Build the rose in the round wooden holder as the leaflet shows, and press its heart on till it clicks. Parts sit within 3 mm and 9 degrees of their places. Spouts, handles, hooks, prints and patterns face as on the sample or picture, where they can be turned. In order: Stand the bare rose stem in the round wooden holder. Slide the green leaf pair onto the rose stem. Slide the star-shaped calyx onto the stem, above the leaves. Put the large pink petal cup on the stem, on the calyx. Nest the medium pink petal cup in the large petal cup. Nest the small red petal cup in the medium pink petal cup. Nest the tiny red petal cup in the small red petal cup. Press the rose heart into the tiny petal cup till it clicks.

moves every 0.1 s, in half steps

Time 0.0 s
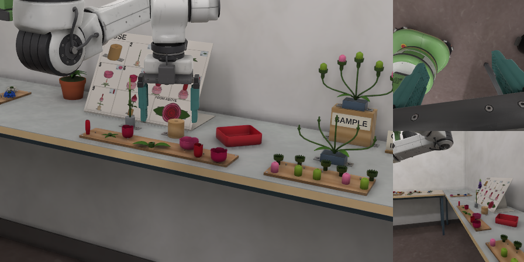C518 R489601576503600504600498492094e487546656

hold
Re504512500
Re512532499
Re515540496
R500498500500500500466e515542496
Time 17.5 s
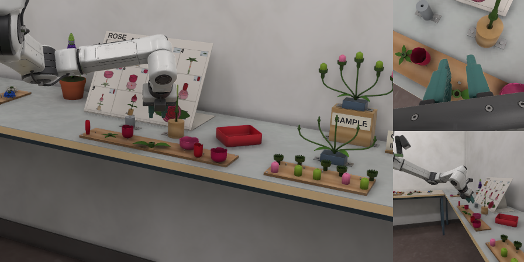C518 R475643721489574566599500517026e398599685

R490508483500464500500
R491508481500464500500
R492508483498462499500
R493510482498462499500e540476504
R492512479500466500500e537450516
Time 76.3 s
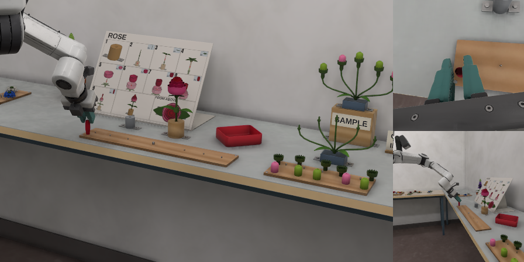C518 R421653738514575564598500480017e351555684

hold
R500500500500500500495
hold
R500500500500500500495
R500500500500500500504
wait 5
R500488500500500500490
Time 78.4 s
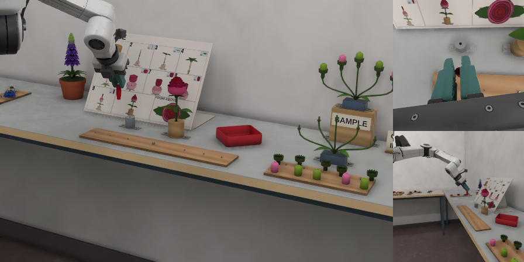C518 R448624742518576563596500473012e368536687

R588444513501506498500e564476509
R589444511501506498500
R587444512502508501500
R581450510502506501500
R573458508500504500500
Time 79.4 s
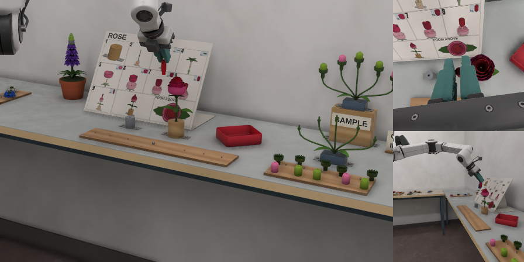C518 R480605745523575562594500465012e391533690

hold
R512500499e513498499
R525502498e524500500
R539502495e539506502
R544504493e543510502
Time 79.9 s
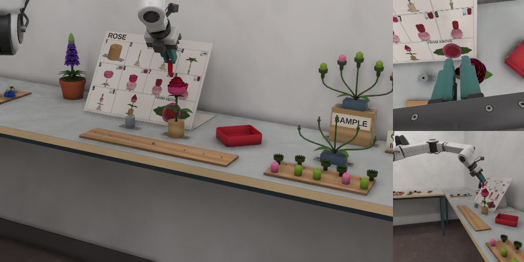C518 R485606745523575562594500465012e396533690

R537510495
R521518498
R507522499
R503522499
R500520500
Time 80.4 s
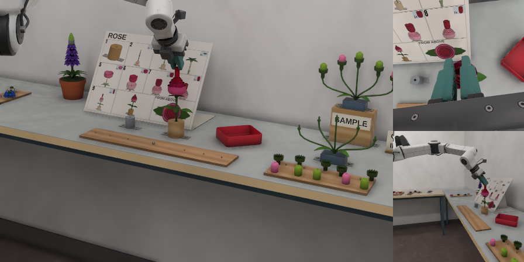C518 R490611744523575562594500466012e401537691

R500518500
R501514498
R500512500
R500510500
R499508502
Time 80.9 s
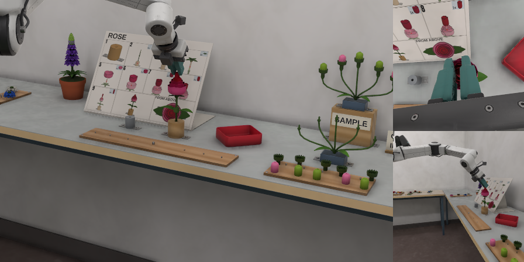C518 R490615744523575562594500465012e402540691

R500504500
R500502500499500502500
hold
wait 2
R498502499
R498504499
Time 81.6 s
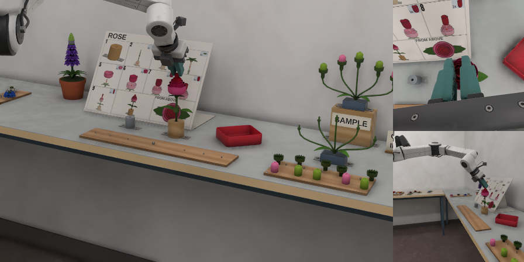C518 R490615745523575562594500465012e402540691

R500510500
R500518500
R499524497
R498528499
R498528499
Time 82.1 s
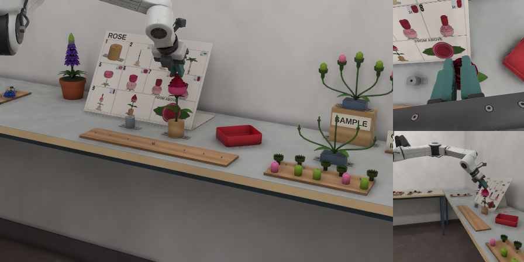C518 R490616745523574563594500465013e402541691

hold
hold
R496514498
R496504498e503496499
R497496501e501492498
R500490500
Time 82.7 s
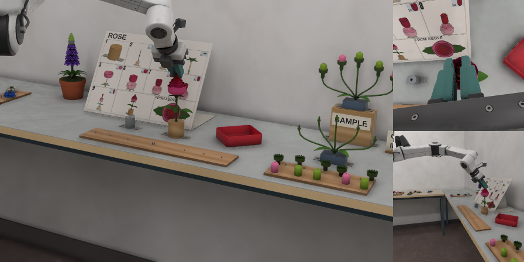C518 R490617744523575562594500465012e402540691

R500490500
R500494500
hold
hold
R500502500
R500504500
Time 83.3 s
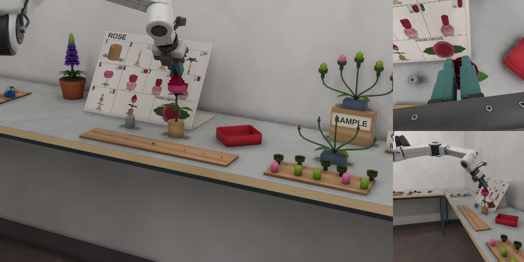C518 R490615745523576562594500466012e402540691

R501506498
R501506498500500500518
hold
hold
hold
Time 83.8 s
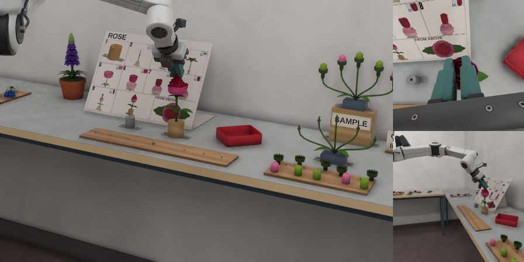C518 R490617745523576562594500466016e403540691

hold
hold
R499500497500500500530
R494494489
R491484476
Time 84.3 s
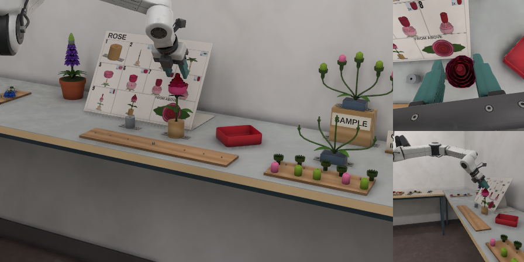C518 R490616743523576561594500465048e402540691

R483468453
R475458432
R472452424e460464491
R473454427e458484497
R479466445e467502501
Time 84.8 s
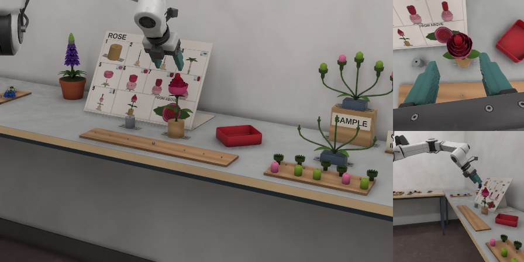C518 R484606727523575562594500465060e393532689

R487478466e480502500
R496490485
hold
hold
hold
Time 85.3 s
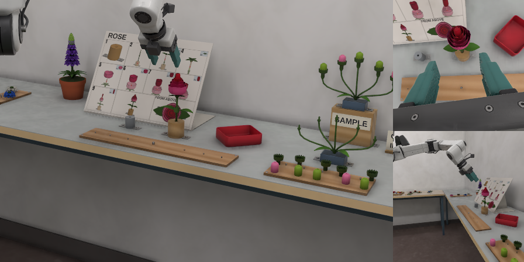C518 R482603722523576562594500466060e391532689

hold
hold
hold
hold
hold
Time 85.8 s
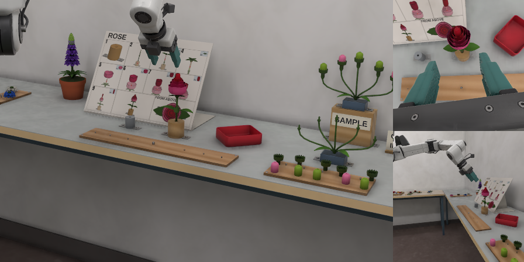C518 R482603722522576561594500466060e391532689

done
